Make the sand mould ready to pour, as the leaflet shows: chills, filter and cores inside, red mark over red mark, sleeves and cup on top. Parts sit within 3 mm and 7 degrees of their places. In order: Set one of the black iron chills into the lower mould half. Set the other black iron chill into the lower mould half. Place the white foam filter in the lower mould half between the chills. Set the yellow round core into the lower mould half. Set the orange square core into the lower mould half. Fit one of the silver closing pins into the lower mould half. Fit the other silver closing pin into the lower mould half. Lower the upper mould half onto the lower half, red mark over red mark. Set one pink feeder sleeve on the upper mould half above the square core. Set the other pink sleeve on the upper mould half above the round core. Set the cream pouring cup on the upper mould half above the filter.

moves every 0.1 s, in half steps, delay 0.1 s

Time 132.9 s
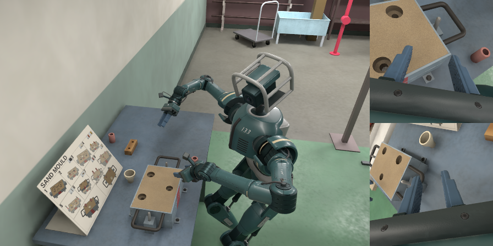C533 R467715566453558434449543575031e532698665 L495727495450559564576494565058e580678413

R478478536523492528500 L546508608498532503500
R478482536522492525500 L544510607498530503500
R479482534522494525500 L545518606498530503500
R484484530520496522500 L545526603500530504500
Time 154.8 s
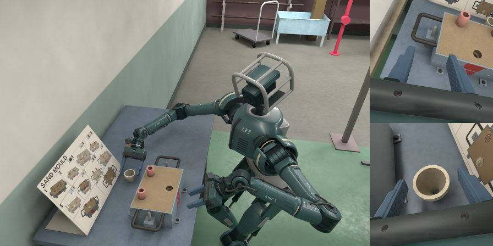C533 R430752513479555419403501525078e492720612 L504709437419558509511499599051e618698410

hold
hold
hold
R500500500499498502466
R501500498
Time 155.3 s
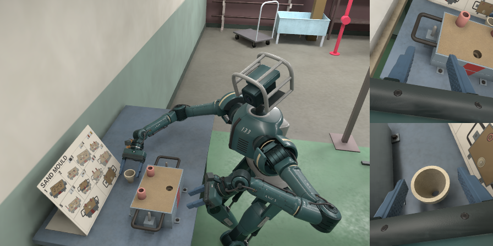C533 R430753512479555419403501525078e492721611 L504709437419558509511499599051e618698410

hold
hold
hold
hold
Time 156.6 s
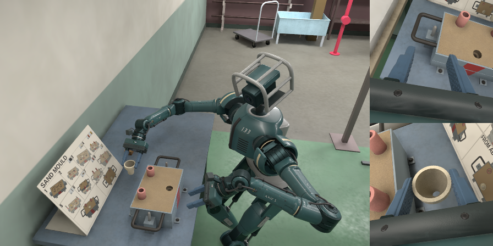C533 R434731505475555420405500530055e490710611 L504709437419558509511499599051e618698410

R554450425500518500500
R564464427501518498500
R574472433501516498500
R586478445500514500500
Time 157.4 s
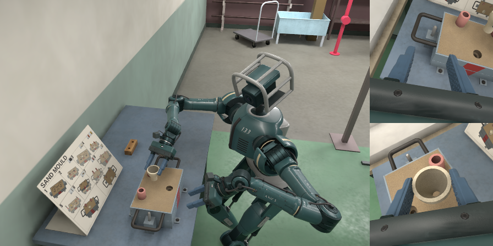C533 R466717480460555427412499548055e487696596 L504709437419558509511499599051e618698410

R576522484501504498500e501502472
R549538490
R522540495
R507528500
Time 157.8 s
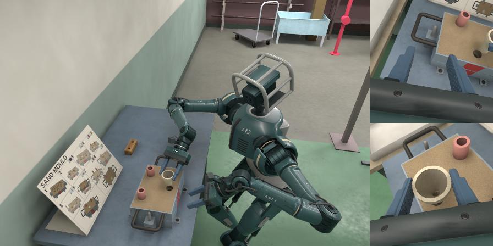C533 R480722477459556428413500550055e487697590 L504709437419558509511499599051e617698410

R502510501
hold
hold
R500502500
R501504498497500501500
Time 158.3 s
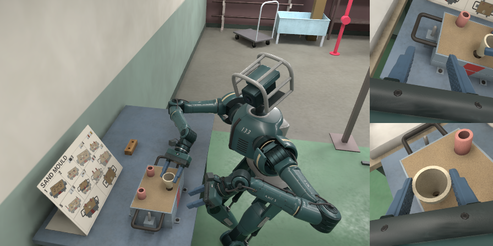C533 R480725477459556428413500549055e487699590 L504709437419558509511499599051e617698410

R499508497
R498508499497500501500
R498508499
R500508500
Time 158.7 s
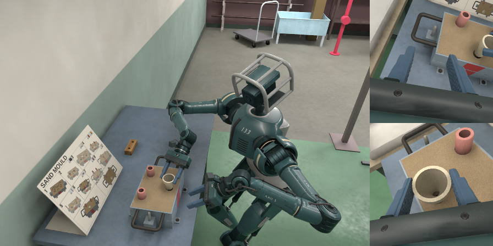C533 R480726477459554427413500549055e487701590 L504709437419558509511499599051e617698410

R500510500
R500510500
R500510500
R500510500
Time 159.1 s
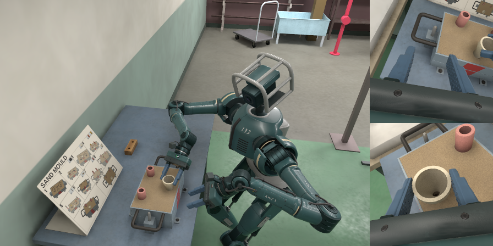C533 R480728477459554427413500549055e487702590 L504709437419558509511499599051e617698410

R500510500
R500510500
R500510500
R500510500
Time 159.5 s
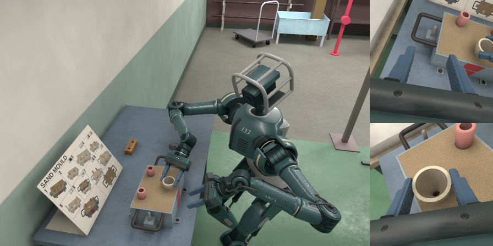C533 R480730477459554427413500549055e487704590 L504709437419558509511499599051e617698410

R500508500
hold
R500504500500500500500
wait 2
R500500500
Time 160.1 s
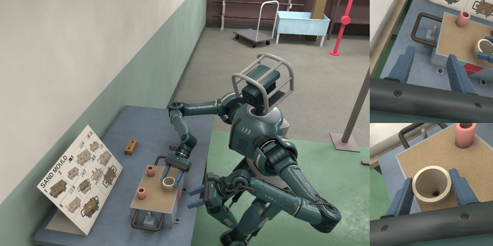C533 R481731477458554427413500549055e487705590 L504709437419558509511499599051e617698410

hold
hold
hold
R500500500500500500515
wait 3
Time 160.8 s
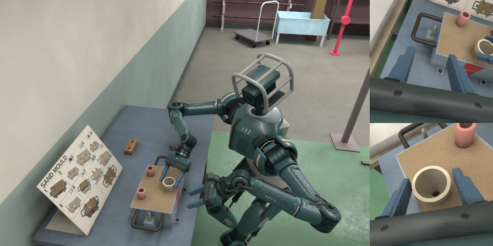C533 R481731477459554427413500549065e487705590 L504709437419558509511499599051e617698410

hold
hold
R502476504
R507452511500500500530
R518438532
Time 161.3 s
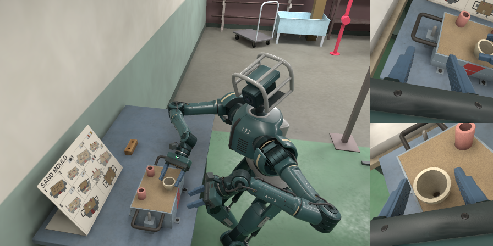C533 R481728477458554427413500549070e487704590 L504709437419558509511499599051e617698410

R529436551
R535436564e503454549
R538442568e505460553
R535450564502500501500e507466549
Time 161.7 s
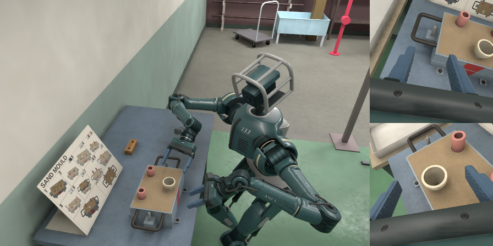C533 R487714488458554427413500549100e487696598 L504708437419558509511499599051e617698410

R532456558e509470543
R526462545
R519472533
R510486518
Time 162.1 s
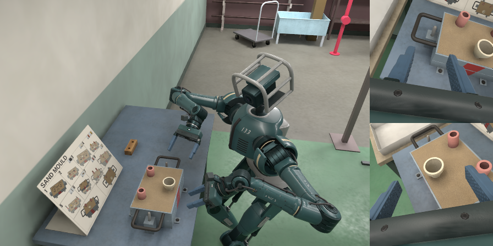C533 R493705499458554427413500550100e489690607 L504708437419558509511499599051e617698410

R503496507
hold
hold
hold
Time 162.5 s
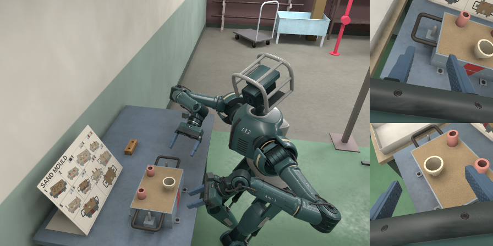C533 R494704501458554427413500550100e489689609 L504709437419558509511499599051e617698410

hold
hold
hold
hold
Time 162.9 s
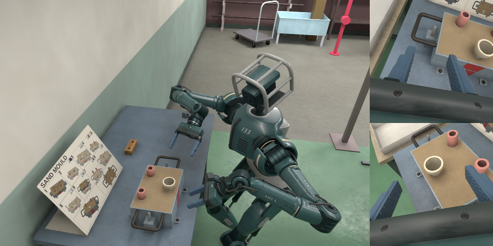C533 R494704501458554427413500550100e489689609 L504709437419558509511499599051e617698410

hold
hold
hold
hold
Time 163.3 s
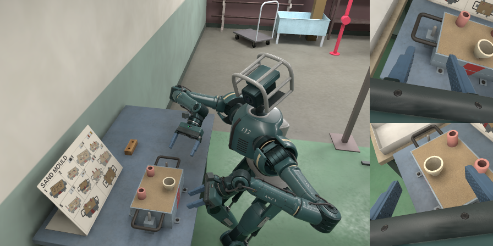C533 R494704501458554427413500550100e489689609 L504709437419558509511499599051e617698410

done
